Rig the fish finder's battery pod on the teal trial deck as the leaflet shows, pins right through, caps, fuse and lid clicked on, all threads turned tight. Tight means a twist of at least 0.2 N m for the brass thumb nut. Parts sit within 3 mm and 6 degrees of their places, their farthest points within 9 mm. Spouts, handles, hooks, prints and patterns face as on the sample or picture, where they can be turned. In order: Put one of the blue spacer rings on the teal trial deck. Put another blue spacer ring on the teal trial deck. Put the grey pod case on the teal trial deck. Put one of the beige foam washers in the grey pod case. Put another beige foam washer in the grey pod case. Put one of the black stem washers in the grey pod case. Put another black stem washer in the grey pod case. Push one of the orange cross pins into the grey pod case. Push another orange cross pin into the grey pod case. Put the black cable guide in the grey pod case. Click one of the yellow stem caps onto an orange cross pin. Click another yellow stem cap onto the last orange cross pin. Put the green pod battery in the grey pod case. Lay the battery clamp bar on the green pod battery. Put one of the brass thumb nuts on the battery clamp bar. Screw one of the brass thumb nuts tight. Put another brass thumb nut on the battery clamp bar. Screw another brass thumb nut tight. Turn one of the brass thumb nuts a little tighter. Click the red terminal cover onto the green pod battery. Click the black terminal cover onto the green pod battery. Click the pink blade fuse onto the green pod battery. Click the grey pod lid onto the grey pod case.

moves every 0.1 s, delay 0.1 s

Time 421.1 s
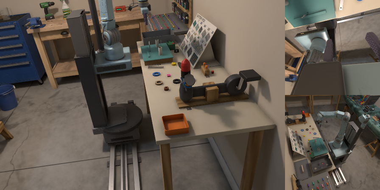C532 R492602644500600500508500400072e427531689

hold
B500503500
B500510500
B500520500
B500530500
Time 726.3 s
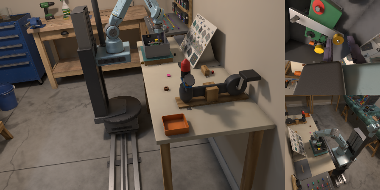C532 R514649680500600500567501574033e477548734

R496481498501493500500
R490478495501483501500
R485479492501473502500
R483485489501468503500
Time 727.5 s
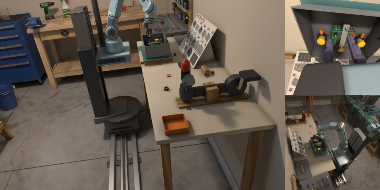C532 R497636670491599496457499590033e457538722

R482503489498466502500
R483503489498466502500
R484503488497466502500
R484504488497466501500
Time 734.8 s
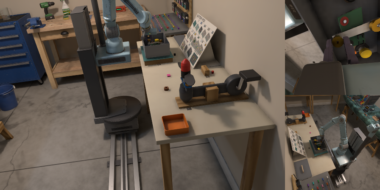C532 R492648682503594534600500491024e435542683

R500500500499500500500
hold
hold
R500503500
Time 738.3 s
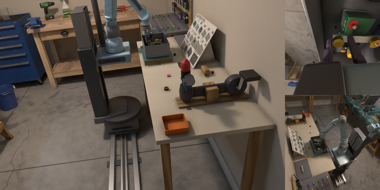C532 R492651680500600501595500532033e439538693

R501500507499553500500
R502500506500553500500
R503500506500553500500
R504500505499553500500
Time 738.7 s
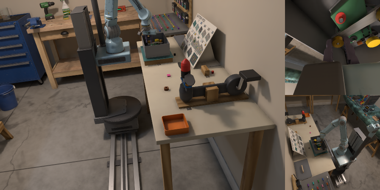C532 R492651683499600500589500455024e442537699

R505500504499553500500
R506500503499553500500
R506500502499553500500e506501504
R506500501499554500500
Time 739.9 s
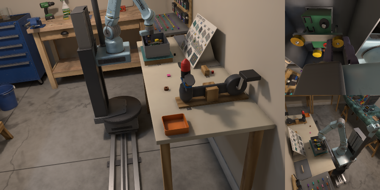C532 R498651682499600501402499479024e451538707

R500500494499555501500
R498500494499556501500
R497500495499555501500
R496500496499555501500
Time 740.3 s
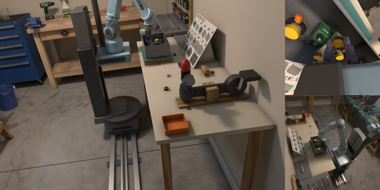C532 R497651679499600500426499567024e454538711

R495500497500556501500e502500505
R495500498500556500500e501500505
R495500499499555500500e502500508
R495500501500555501500
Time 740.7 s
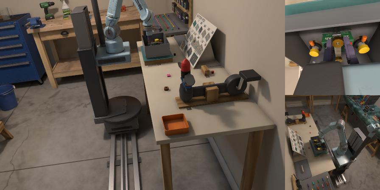C532 R495651678499600500491500600024e455538713

R495500502500556500500
R495500503499555500500
R496500503499544500500
R498500502499522500500
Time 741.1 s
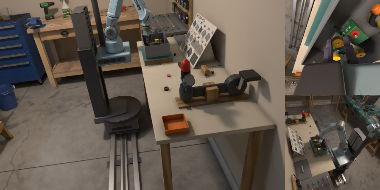C532 R493651679500600500568500574024e456538717

R500500501
hold
R500500501500500501500
hold
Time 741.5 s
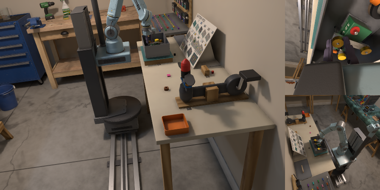C532 R492651679500600500576500565024e456538719

hold
R500500500500499500510
R500500500500499500509
hold
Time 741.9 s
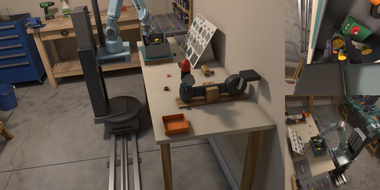C532 R492651679500600500576500565032e456538719

hold
R501500500500489500500
R503500497500469500500
R504500495500453500500
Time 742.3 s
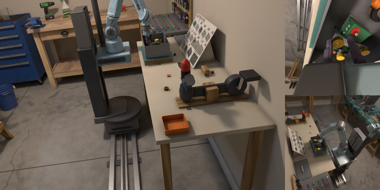C532 R492651679499600500567500574033e456538718

R506500496500446500500
R507500498501445500500
R507500500501444500500
R507500501500442500500e497500488
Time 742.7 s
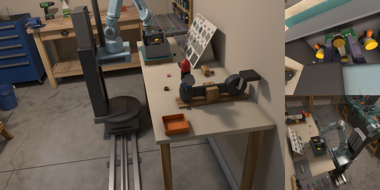C532 R495651678499600500492500600033e456538714

R507500503500441500500e496500489
R506500505501442500500
R505500507501442501500
R503500507500443500500
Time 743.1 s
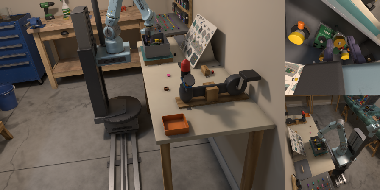C532 R498651679499600501418499557033e454538710

R502500507500442500500
R500500507500442500500
R498500507501444500500
R496500507501445500500
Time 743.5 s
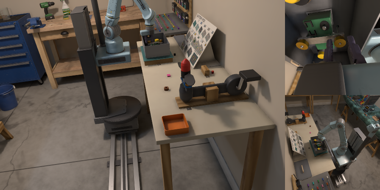C532 R499651682498600500404498471033e453538708

R495500506500445500500
R495500505500445500500e491499493
R494500503500445500500
R493500501501447500500
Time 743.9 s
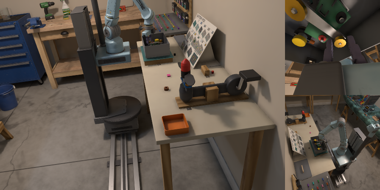C532 R497651685499600499457499410033e449537706

R493500501501447500500
R493500500500448500500
R493500498500449500500
R494500497500449500500
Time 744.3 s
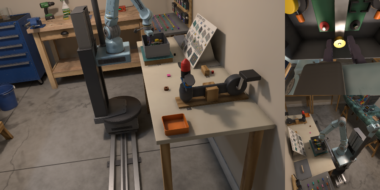C532 R494651685499600499536500407033e446537704

R495500495501449500500
R496500495501448500500e492501487
R497500494500447500500
R499500493500448500500
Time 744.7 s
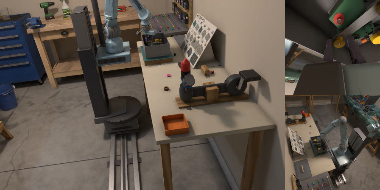C532 R492651683499600500591500460033e442537700

R501500494501450500500
R501500495501466500500
R501500498500486500500
hold
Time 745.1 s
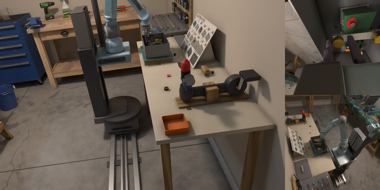C532 R492651681500600500598500519033e440538695

hold
R500500503500523500467
R501500505500545500500
R502500506500553500500
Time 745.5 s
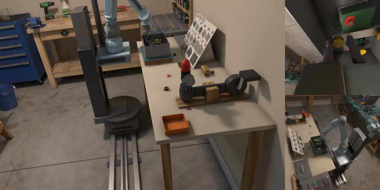C532 R492651682499600500599501486025e441538697

R503500505499553500500
R504500505499553500500
R505500504499553500500
R505500503499554500500
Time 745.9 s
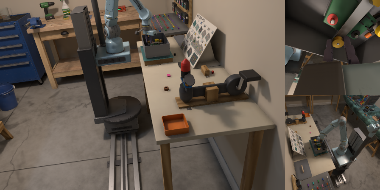C532 R493651684499600500566501425024e444537701

R506500502499552500500
R506500501499553500500
R506500500499552500500
R506500499499553500500
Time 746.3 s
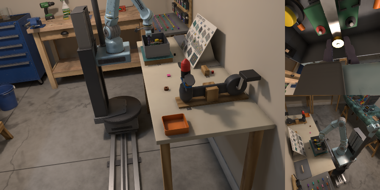C532 R495651684499600500492500400024e447537704

R505500497498554500500e506501503
R505500496498555501500
R504500496499555501500
R503500495499555501500
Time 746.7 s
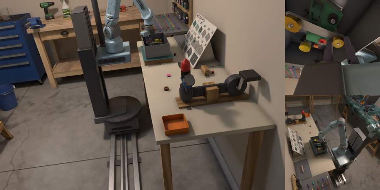C532 R497651683499600500421499439024e450537706

R502500494499556501500
R500500494499558501500
R499500494499557501500
R498500494499557501500
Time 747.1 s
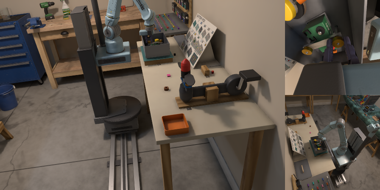C532 R498651681499600501402499520024e453538708

R496500495499558501500
R495500496500558501500
R495500497500559501500
R494500498500559501500
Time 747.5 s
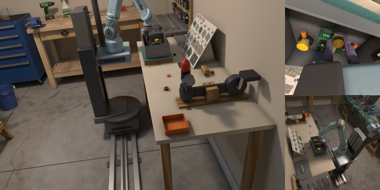C532 R496651678499600500464500593024e455538713

R494500500500556500500e501500507
R494500501500556500500e500500507
R495500502499555500500e502500509
R495500503499556501500e503500511
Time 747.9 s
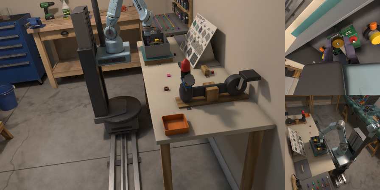C532 R494651678500600500537500593024e456538715

R497500503499541501500
R499500502499517500500
R500500501500504500500
hold
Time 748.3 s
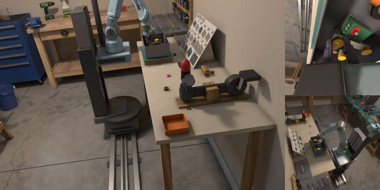C532 R492651679500600500576500565024e456538718

R500500500500499500510
R500500500500499500508
hold
hold
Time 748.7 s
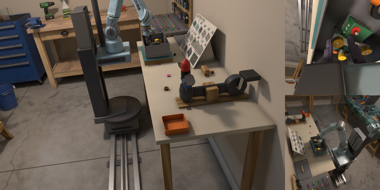C532 R492651679500600500576500565032e456538718

hold
R502500499500486500500
R503500496500464500500
R505500495500450500500
R506500496501446500500
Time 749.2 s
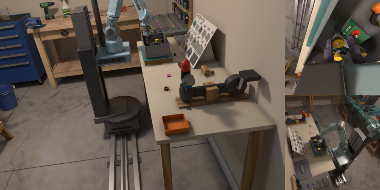C532 R493651678499600500557501582032e456538717

R506500499501445500500
R507500500500443500500
R507500502500443500500
R507500504501443500500
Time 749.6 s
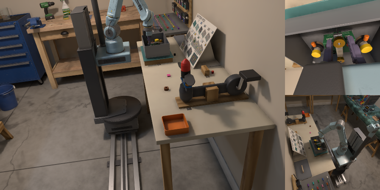C532 R496651678499600500475500597032e456538713

R506500505501442500500e496500490
R504500506500443500500e495500491
R503500507500442500500
R501500508500442500500
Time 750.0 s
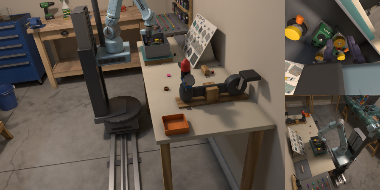C532 R498651680499600500410499543032e454538709

R499500507500443500500
R498500507501443500500
R497500507501442501500
R495500506500444500500
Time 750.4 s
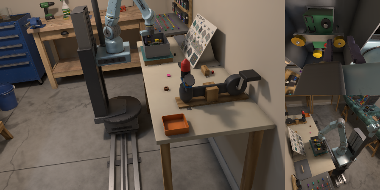C532 R498651683499600500410499457032e452538707

R494500505500446500500
R493500503500446500500
R494500501501447500500e491499491
R493500500501448500500e490500490
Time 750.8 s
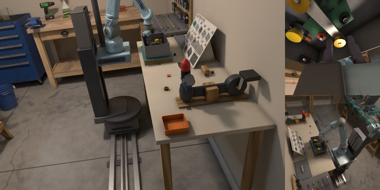C532 R496651685499600499472499404032e448537706

R493501499500448500500
R493500498500448500500
R494499496501449500500
R495500495501449500500
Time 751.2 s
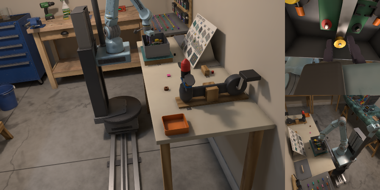C532 R493651685499600499550500413032e444537702

R496501495500449500500
R498500494500447500500
R500500493501447500500
R501500494501453500500e494504483
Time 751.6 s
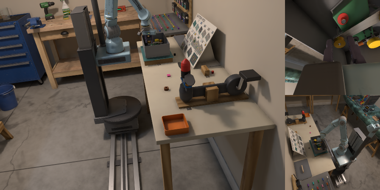C532 R491651683499600499597500475032e442537698

R501500496500473500500
R501500498500491500500
hold
hold
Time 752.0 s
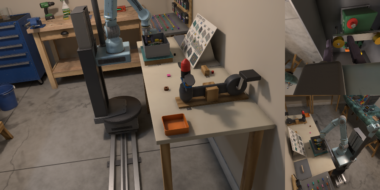C532 R492651681499600500598501519032e440538693

R500500503500523500467
R501500506500545500500
R502500506499552500500
R502500505499552500500
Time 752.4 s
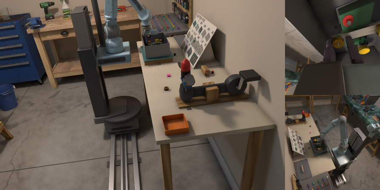C532 R492651682499600500599501486025e441538696

R503500504499552500500
R504500504499553500500
R504500503499553500500
R505500502499552500500
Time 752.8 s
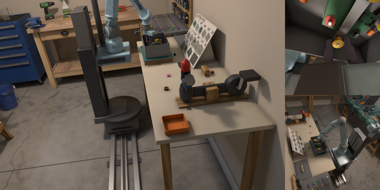C532 R493651684499600500558501419024e445537701

R505500501499553500500
R505500500499553500500
R505500499499552500500
R504500498499553501500
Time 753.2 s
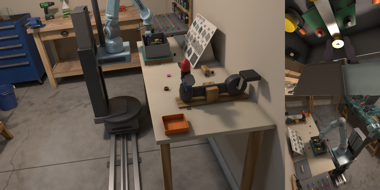C532 R495652684499600500481500402024e448537704

R504500497498555501500
R503500496498555501500e506501504
R502500496499556501500
R501500495499556501500
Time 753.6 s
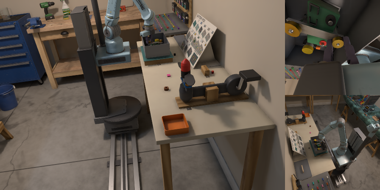C532 R498652683499600500410499456024e451538707

R500500495499557501500
R499500495499558501500
R498500495500558501500
R497500496500558501500
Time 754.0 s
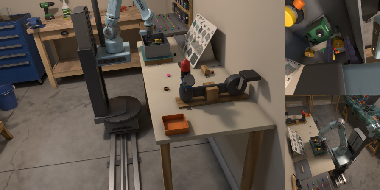C532 R497652680499600500409499541024e454538710

R496500496500558501500
R495500498500557500500
R495500499500557500500
R494500500500558501500e501499507
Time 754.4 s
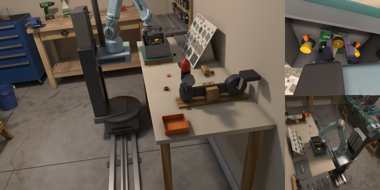C532 R496652678499600500463499593024e455538712

R494500501499556501500
R495500502499556500500
R495500503499555500500
R497500503499540500500
